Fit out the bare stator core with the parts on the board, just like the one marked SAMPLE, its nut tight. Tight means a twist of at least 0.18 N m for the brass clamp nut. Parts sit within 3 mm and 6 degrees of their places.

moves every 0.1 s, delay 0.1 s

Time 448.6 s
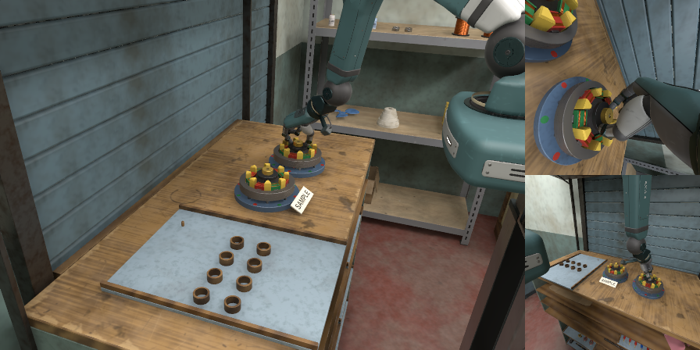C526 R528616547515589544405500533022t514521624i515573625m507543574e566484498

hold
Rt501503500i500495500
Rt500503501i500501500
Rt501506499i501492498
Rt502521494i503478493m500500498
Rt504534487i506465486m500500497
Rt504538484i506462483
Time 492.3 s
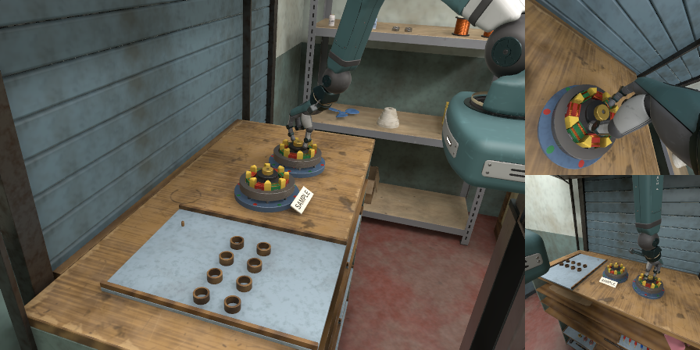C526 R531615550507600505433501574030t532515624i521577625m507545563e570482500

Rt498521500i501491501
Rt498529496i500481496
Rt499529494i500481495
Rt499534487i499481493
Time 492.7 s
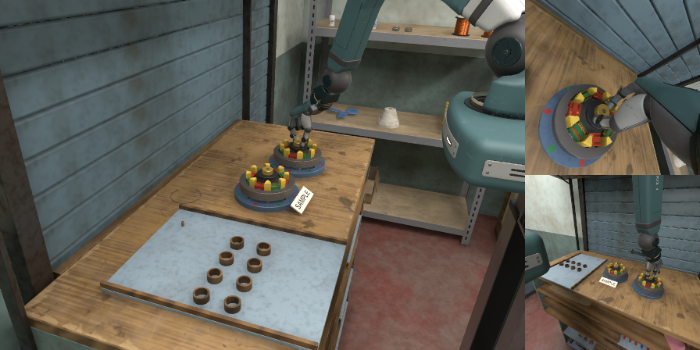C526 R531616550507600505433501574010t531530625i522566625m507545563e570482500

Rt497533487i499481493
Rt499534486
Rt501533486
Rt500533486
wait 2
R499500501499505504500
R500500501498511508500
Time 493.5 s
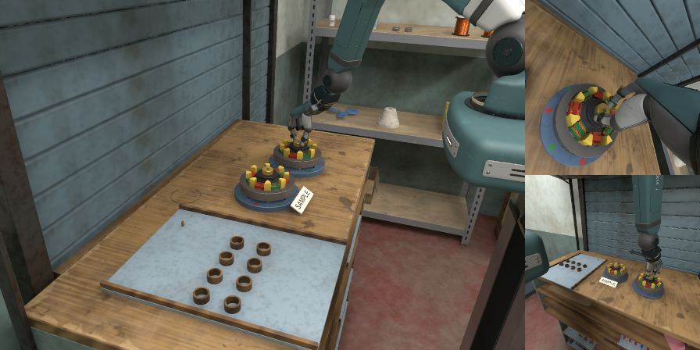C526 R531616549507600504433501574008t532532625i523567625m507545563e570482500

R501501501497514510500
R502502501497514510500
R502502501497513510500
R502502501498512509500
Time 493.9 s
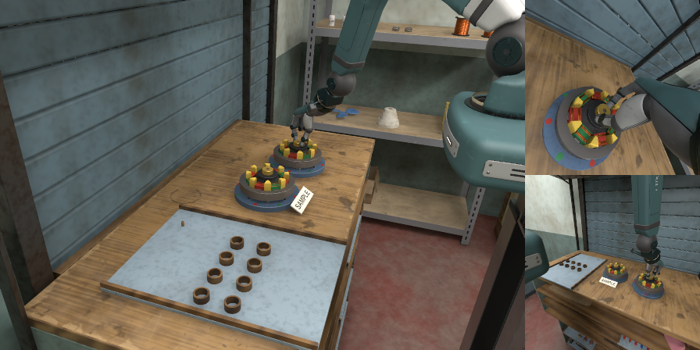C526 R532616549495600500447497585009t528533625i524568625m507545563e571482500

R501502502499508506500
Rt511531485
Rt514531485
hold
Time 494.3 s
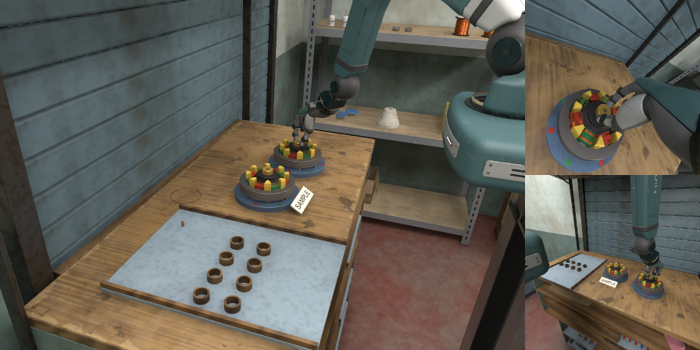C526 R532616548487599498456496590008t526534625i524569625m507545563e571482501

R500501503500502502500t511531485
R501501503499506505500t508531485
R502502502498510508500t507529486i497479493
R505503498497511509500
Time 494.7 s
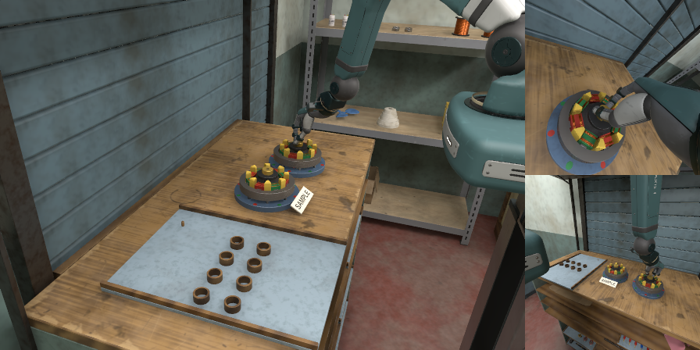C526 R531616549484599499459495591000t542551617i523565625m507545563e571483501

R506501495497511509500t497502499i498485494
R505501496498507506500i498484493
hold
R504500496
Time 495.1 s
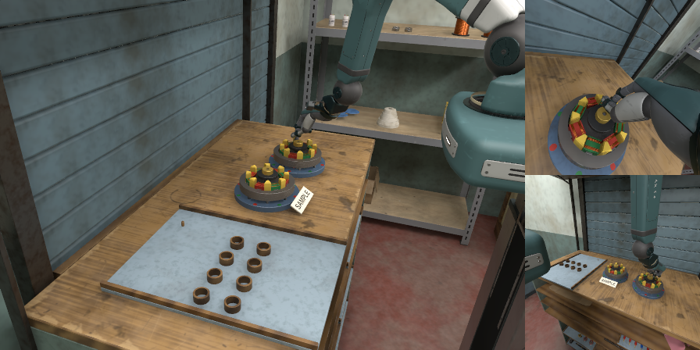C526 R531617549472596499473494596000t539562611i524562624m507545563e571484502

Ri497484493
Ri500500499
Ri500509499
Ri499509499
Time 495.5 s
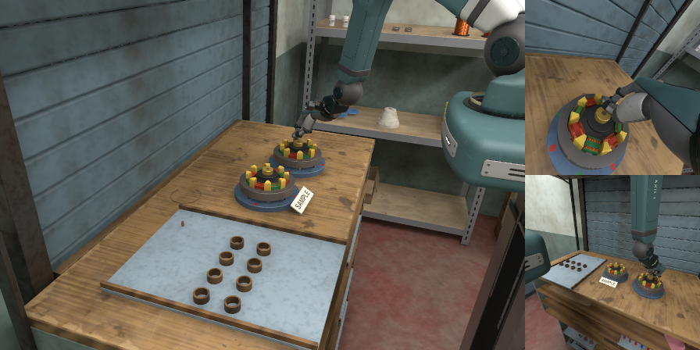C526 R531617549472596498474494596000t538562611i525564624m507545563e571484502

Ri497509498
Ri498509498
Ri499506501
Ri500500503
